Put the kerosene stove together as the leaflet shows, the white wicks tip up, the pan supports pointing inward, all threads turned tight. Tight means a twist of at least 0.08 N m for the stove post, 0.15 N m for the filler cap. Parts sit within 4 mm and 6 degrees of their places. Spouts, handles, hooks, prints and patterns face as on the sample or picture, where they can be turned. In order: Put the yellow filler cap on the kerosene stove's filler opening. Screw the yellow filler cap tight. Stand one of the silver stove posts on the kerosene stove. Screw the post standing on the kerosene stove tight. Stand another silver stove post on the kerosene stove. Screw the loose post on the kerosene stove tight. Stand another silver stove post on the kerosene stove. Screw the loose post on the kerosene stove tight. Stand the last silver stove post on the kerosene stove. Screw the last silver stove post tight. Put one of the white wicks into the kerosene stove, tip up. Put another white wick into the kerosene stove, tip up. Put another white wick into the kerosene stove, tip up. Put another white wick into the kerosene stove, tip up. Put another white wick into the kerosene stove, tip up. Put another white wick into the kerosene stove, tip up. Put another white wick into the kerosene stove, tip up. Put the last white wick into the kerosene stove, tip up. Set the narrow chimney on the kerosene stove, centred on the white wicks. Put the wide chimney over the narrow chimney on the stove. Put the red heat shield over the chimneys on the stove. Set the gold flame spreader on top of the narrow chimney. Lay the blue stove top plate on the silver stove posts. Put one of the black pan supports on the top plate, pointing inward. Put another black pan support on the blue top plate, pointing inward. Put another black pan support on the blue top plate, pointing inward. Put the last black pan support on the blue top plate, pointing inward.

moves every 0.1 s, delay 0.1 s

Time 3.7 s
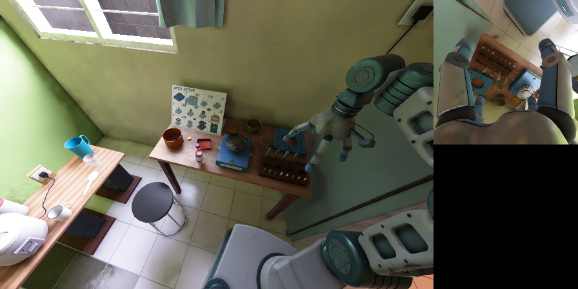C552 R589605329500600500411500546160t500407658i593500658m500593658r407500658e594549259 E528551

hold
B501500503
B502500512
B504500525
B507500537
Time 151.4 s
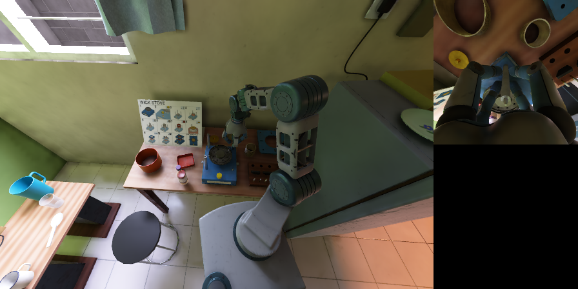C553 R527663378500600500505500400028t500477657i523500657m500523657r476500658e553556325 E489552

hold
hold
R500500500500502500500t500511500i489500500m500489500r511500500
R500500500500505500500t500505498i492500497m500492497r509500496
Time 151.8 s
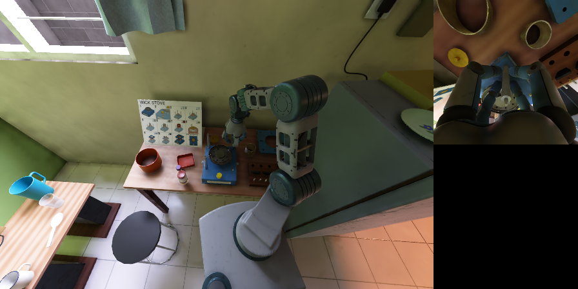C553 R527663379500600500506500400028t500477657i523500657m500523657r476500658e552556325 E489552

R500500499500511500500t500503500i497500500m500497500r504500500
R500500500500517500500t500504500i496500500m500496500r505500500
R500499500500531500500t500502501i503500501m500503501r497500501
R500500500500545500500t500504501
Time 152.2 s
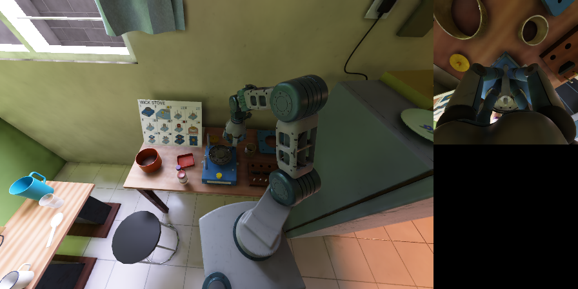C553 R527663378500600500491500400016t500482657i517500657m500517657r483500657e552556325 E489552

R500500500500553500500t500505497i492500496m500492496r509500496
R500500500500554500500t500514491i477500487m500477487r524500487
R501500499500554500500t500522485i466500477m500466477r535500477
R500500499500554500500t500522485i466500476m500467476r533500476
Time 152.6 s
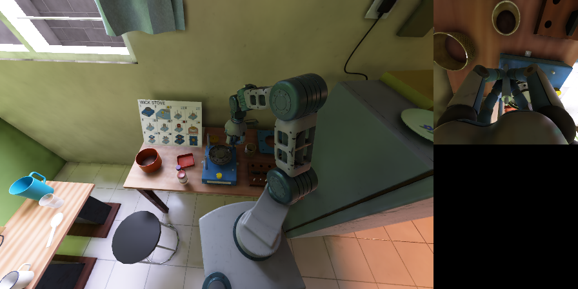C553 R527663379500600500428500431010t500486657i515500656m500515656r486500656e552555325 E489552

R500499499499554500500m500467477e501500500
R500499500499554500500m500468477r532500477
R500499500500553500500
R500499500500554500500t500521487
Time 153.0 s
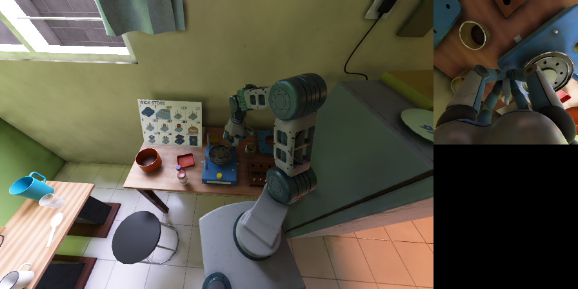C553 R527663378500600500400500502008t500487656i514500656m500514656r487500656e551555326 E489552

R500499500500554500500
R500499500500554500500
R499499500500554500500
R499499500500554500500
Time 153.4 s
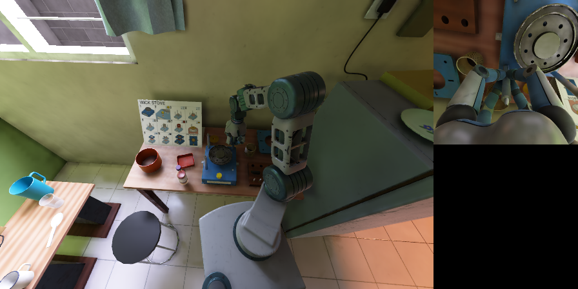C553 R527663378500600500431500572008t500487656i514500656m500514656r487500656e550554326 E489552

R500499500500554500500
R500499500500553500500
R500499501500553500500e499500501
R500500501500554500500
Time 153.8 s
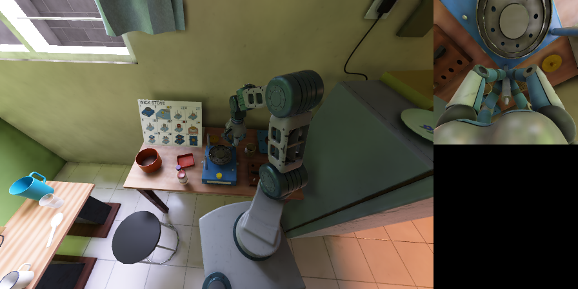C553 R527663378500600500502500600008t500487656i514500656m500514656r487500656e548553326 E489552

R500499501500554500500
R500499501500554500500
R500500501500554500500t500520487i467499476r532499476
R500500501500554500500
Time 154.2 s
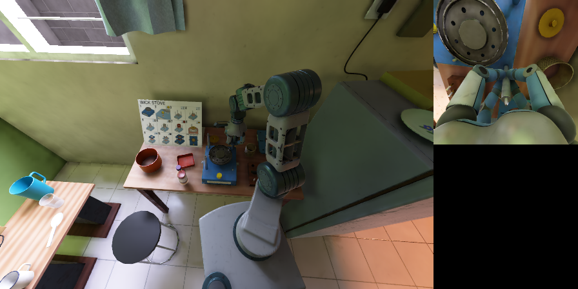C553 R527663378500600500572500569008t500487656i514500656m500514656r487500656e547552326 E489552

R500499501500554500500
R500500501501554500500i467499476r532499476
R501500501501554500500i467499476r532499476e498499499
R501500501500554500500i467499476m501468477r532499476
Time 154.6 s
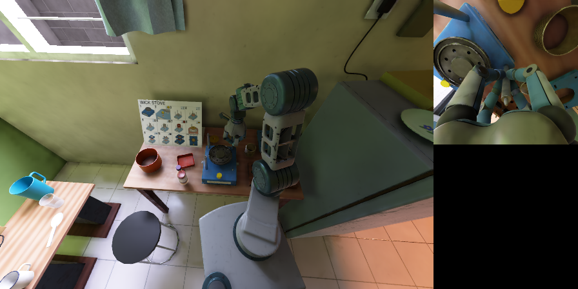C553 R527663378500600500600500498008t500487656i514500656m500514656r487500656e545552326 E489552

R501500501500554500500i467499476m501468477r532499476
R501500501500551500500i467498476m501468477r533498476
R501500500500532500500i467498476m501468477r532498476
R501500500500512500500i467498476m501468477r533498476
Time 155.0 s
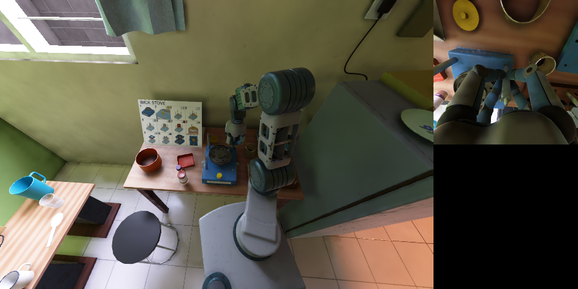C553 R527663378500600500570500429008t500487656i514500656m500514656r487500656e543551326 E489552

Rt500520488i467498476m501468477r533498476
Ri467498476m501468477r533498476
R501500500500500500500i467498476m501468477r533498476
Ri467498476m501468477r533498476
Ri467498476m501468477r533498476
R501499500500499500500t500510494i482499489m501482490r518499489
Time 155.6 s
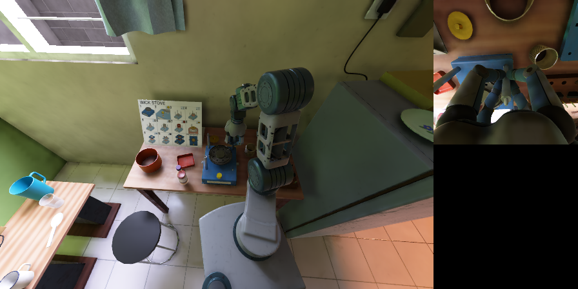C553 R527663378500600500562500422008t500487656i514500656m500514656r487500656e542551326 E489552

R501499500500497500500t500500499i500500501m500501500r500500499
R501499500500484500500t500498500i502500500m500502500r498500500
R501500500500464500500t500496500i504500500m500504500r496500500
R501500500500450500500t500496500i504500500m500504500r496500500
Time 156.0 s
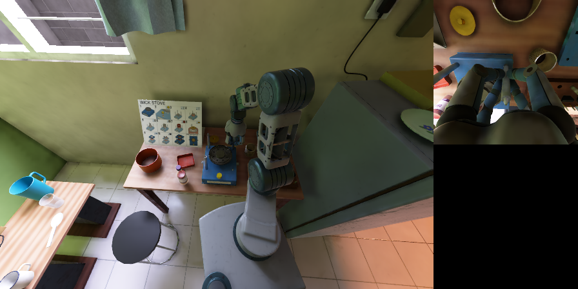C553 R527663378500600500574500433013t500484656i516500657m500517656r484500656e543551326 E489552

R501500500500445500500i504500500m500503500
R500500500500445500500i501500500m500501500
R500500500500445500500t500498500i502500500m500502500r497500500
R500500500500445500500t500497501i502500501m500502501r497500501e508503500
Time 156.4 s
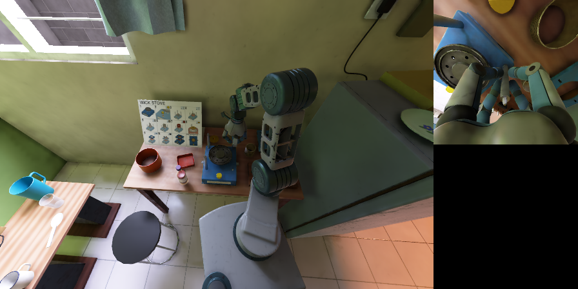C553 R527663378500600500600500505020t500481656i520500656m500519656r481500656e545552326 E489552

R500500500500445500500t500497501i503500501m500503501r497500501
R500500500500445500500
R499500500500445501500r498500501
R500500499500445500500t500499500
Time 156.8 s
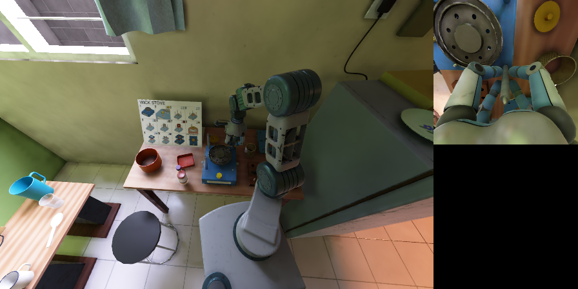C553 R527663379500600500566500575025t500478657i522500657m500522657r478500657e547552326 E489552

R501500500500445500500
R500500500500445500500
R500500500500445500500
R500500500500445500500
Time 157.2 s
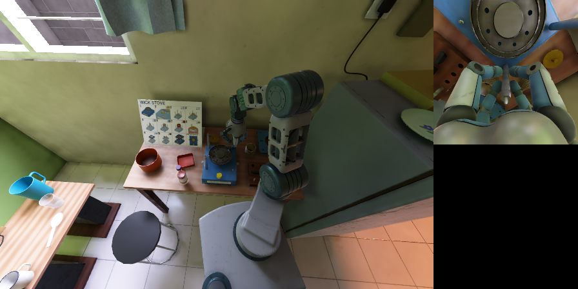C553 R527663378500600500491500600026t500477657i522500657m500522657r477500658e549553326 E489552

R500500500500445500500
R500500500500445500500
R500500500500445500500
R500500500500445500500
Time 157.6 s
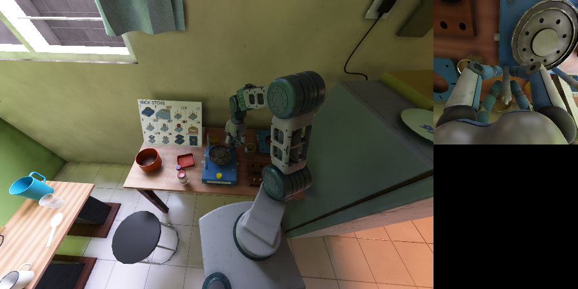C553 R527663378500600500422500563026t500477657i522500657m500522657r477500658e550554326 E489552

R499500500500445500500
R500499500500445500500
R500500500500444500500
R500500500500445500500
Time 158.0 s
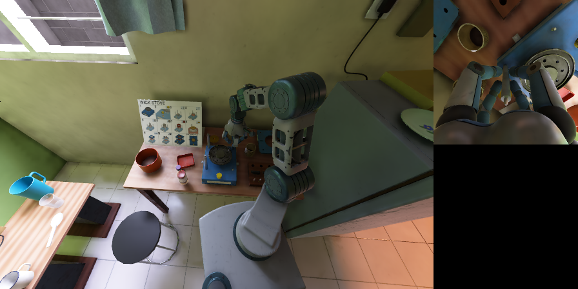C553 R527663378500600500401500487026t500477657i522500657m500522657r477500658e551554326 E489552

R500500500500445500500e505504499
R500500500501445500500
R501500500501445500500
R499500500500445500500
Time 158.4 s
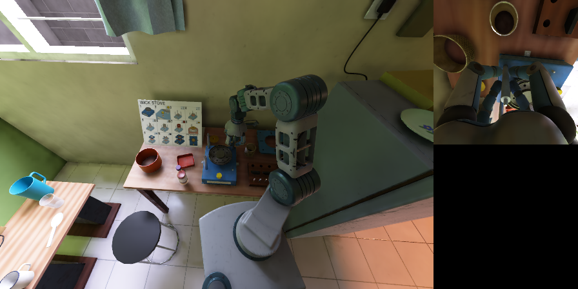C553 R527663378500600500440500420026t500477657i522500657m500522657r477500658e552556326 E489552

R499500500500445500500
R500500500500457500500
R501500500500478500500
hold
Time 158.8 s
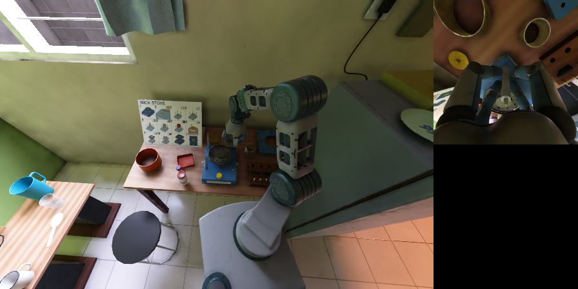C553 R527663378500600500504500400026t500477657i522500657m500522657r477500658e552556326 E489552

hold
hold
R500500500500503500500t500505500i495500500m500495500r506500500
R500499500500506500500t500504500i497500499m500497499r504500499
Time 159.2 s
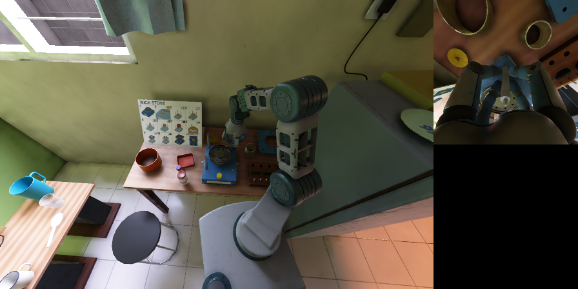C553 R527663378500600500506500400026t500477657i522500657m500522657r477500658e553556326 E489552

R499499500500510500500t500509496i485500493m500486493r516500492
R500500500500517500500t500504501i496500501m500496501r505500500
R500501500500532500500t500503501i498500502m500499502
R500500500500545500500t500499500i498500499m500499500r503500499
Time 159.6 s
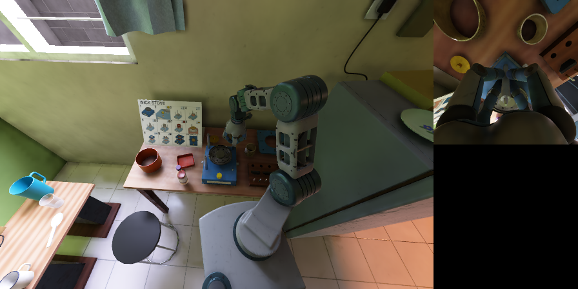C553 R527663378500600500485500401013t500484656i516500656m500516656r484500656e553556326 E489552

R500501500500552500500t500509493i483500489m500483489r518500489
R500501500500554500500t500518487i471500478m500471478r529500478
R500500500500554500500t500519487i469500476m500470477r531500476
R500500500500554500500t500518489i470500478m500471479r530500478
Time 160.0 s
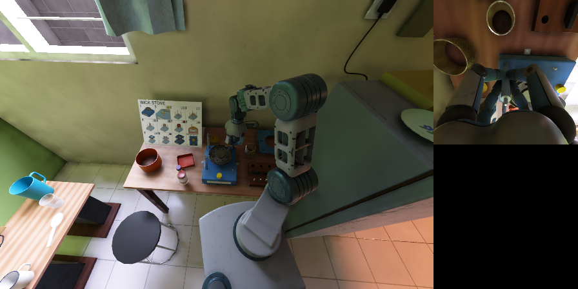C553 R527663378500600500422500438009t500486654i514500655m500514655r487500655e552555326 E489552

R500499500500554500500e500501500
R500499500499554500500m500472479
R500499500500554500500t500517490
R500499500500554500500
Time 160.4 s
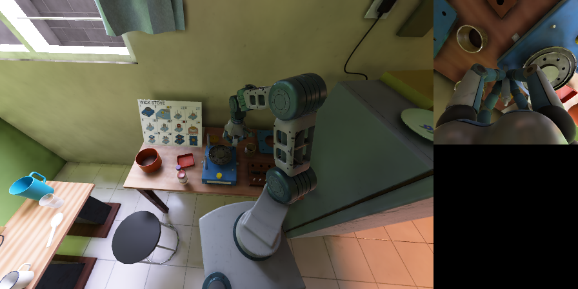C553 R527663378500600500401500512008t500486654i514500655m500514654r487500655e551555326 E489552

R500499500500554500500
R500499500500554500500
R500499500500554500500
R500499500500554500500
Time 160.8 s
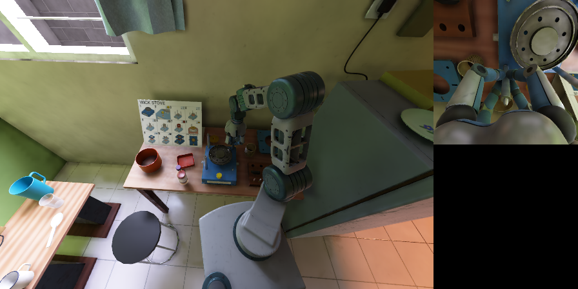C553 R527663378500600500438500579008t500486654i514500655m500513654r487500655e550554326 E489552

R500499500500554500500
R500499500500554500500
R500499500500553501500
R500499500500553501500e500499500
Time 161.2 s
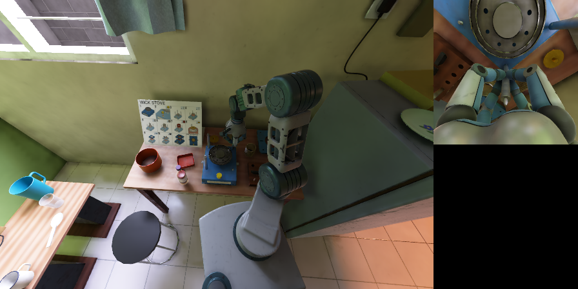C553 R527663378500600500512500599008t500486654i514500655m500513654r487500655e548553326 E489552

R500499500500554500500
R500500500500554500500
R500500500500554500500
R500499500500554500500
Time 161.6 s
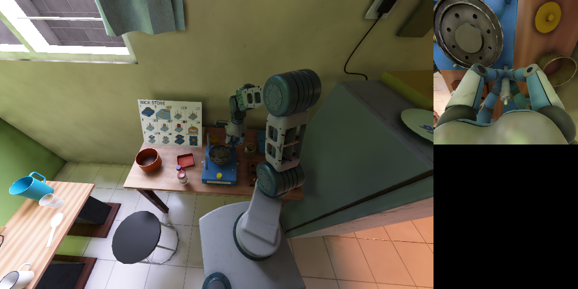C553 R527663378500600500579500562008t500486654i514500655m500513654r487500655e547552326 E489552

R500499500500554500500
R500500500500554500500e498499500
R500500500500554500500
R500500500500554500500
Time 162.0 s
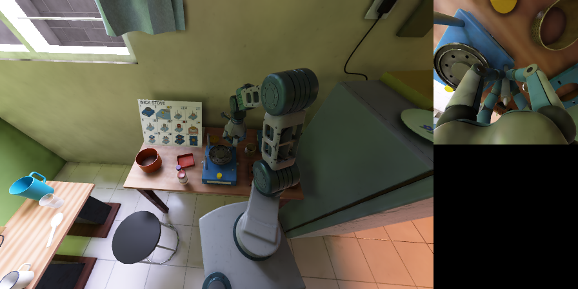C553 R527663378500600500599500488008t500486654i514500655m500513654r487500655e545552326 E489552

R500500500500554500500
R500500500500550500500t500516491i470500478r530500478
R500500500500532500500
hold
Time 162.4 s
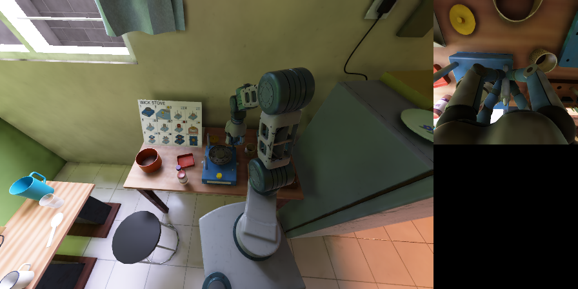C553 R527664378500600500565500424008t500486654i514500655m500513654r487500655e543551326 E489552

hold
hold
R500499501500498499500t500508496i484500490m500485491r516500490
R500499501500493500500t500499500i499500500m500499500r499500500
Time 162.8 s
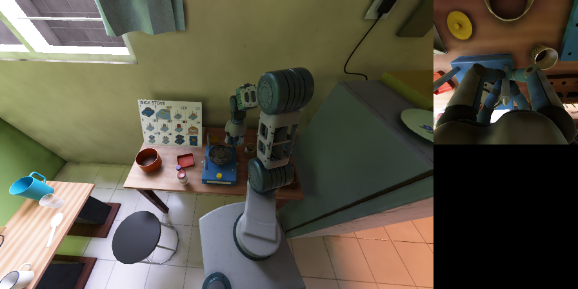C553 R527664378500600500562500422008t500486654i514500655m500513654r487500655e543551326 E489552

R500499501500475500500t500498500i502500500m500502500r498500500
R500500500500456500500t500497500i503500500m500503500r497500500
R500500500500447500500
R500500500500446500500
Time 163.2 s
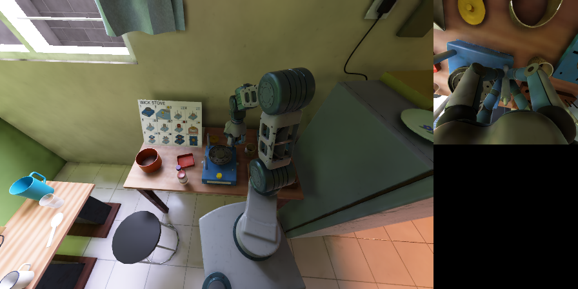C553 R527663378500600500590500456014t500483655i517500655m500517655r483500655e543551326 E489552

R501500500500446500500e509503500
R500500500500445500500
R501500500500445500500
R500500500500445500500i501500500m500501500r498500500
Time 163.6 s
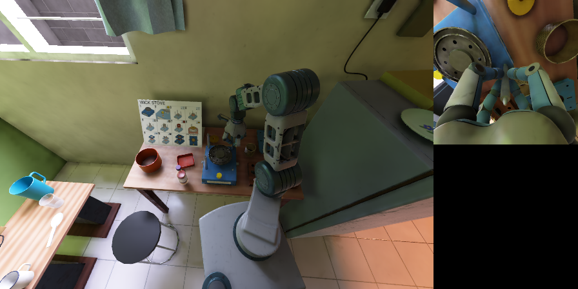C553 R527663378500600500594500534016t500482655i517500655m500517655r483500655e546552326 E489552

R500500500500445500500t500499501i502500501m500502501r497500501
R500500500500446500500t500497501i504500501m500504501r496500501
R500500500499446500500t500496501
R500500500499449500500t500496501i504500501m500504501r497500501
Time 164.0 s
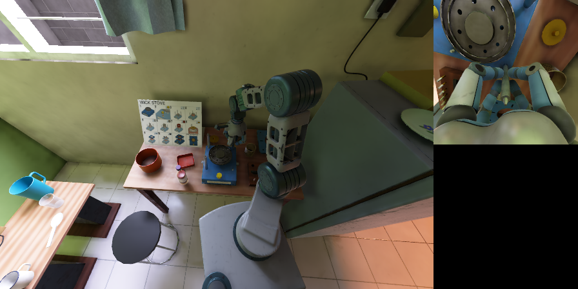C553 R527663378500600500542500591020t500481655i520500656m500520656r480500656e548553326 E489552

R500500500500467500500t500497501i503500501m500503501r497500501
Rt500498501m500502501
R500500500500498500500m500502501
Rt500499501i501500501
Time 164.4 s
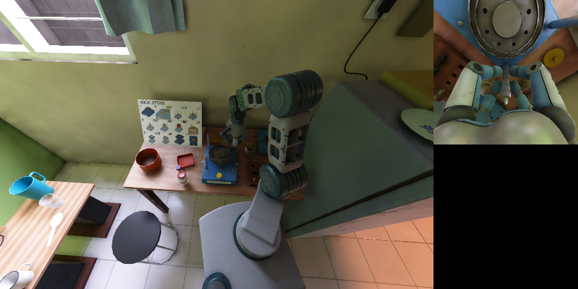C553 R527663379500600500504500600027t500477657i523500657m500523657r477500657e548553326 E489552

hold
R499500499500502500500t500510501i489500501m500489501r511500501
R499500499500504500500t500511500i489500500
R500500500500508500500t500503499i495500498m500496499r504500499
R500499501500512500500t500511494i483500491m500484491r516500491
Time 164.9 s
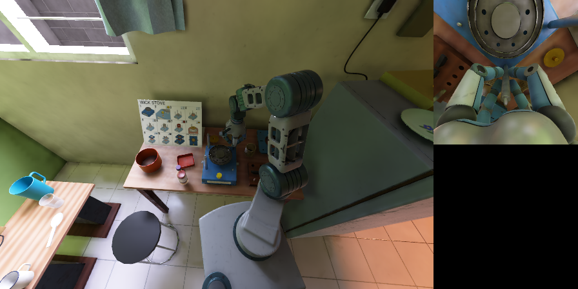C553 R527663378500600500506500600014t500483658i517500658m500517658r483500658e548553326 E489552

R500500500500514500500t500516491i475500485m500476485r524500485
R500499500500513500500t500520489i470500481m500471481r530500481
R500498500500516500500t500516491i475500485m500476485r525500484
R500499500500525500500m500476485
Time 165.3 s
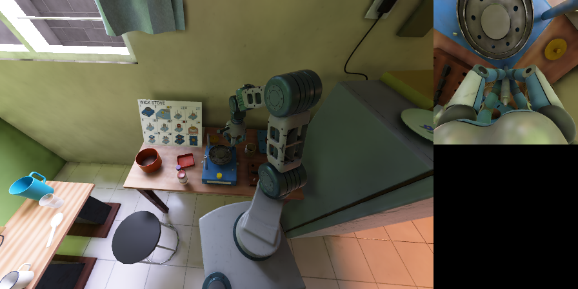C553 R527663378500600500524500597009t500486656i514500656m500514656r486500657e548553326 E489552

R500499500500532500500i475500484
R500499500500534500500t500518489i472500481m500472482r528500481e502500499
R500499500500534500500t500520488i468500478m500469479r531500478
R501498500501534500500t500522486i466500475m500466476r534500475
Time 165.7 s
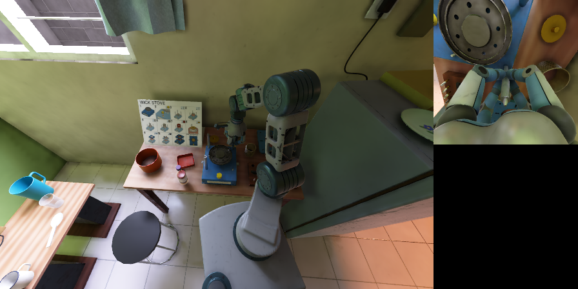C553 R527663378500600499562500579009t500486656i514500656m500514656r486500657e548553326 E489552

R500498500500534500500
R500498500500534500500t500520488i469500478m500470479r531500478
R500498500500534500500t500516491i475500484m500476485r525500484
R500498500500534500500
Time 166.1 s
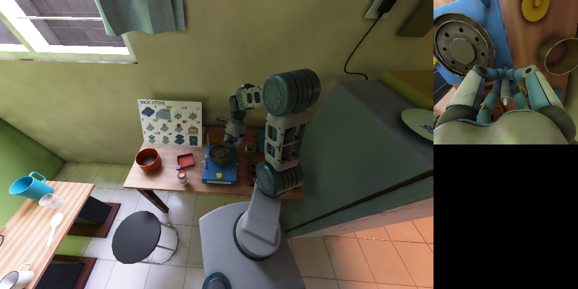C553 R527663378500600500592500540008t500486656i513500656m500514656r486500656e547552326 E489552

R500499500500534500500t500517491i473500483m500474484r527500483
R500500500500493500500t500518490i472500481m500473482r528500481
hold
hold
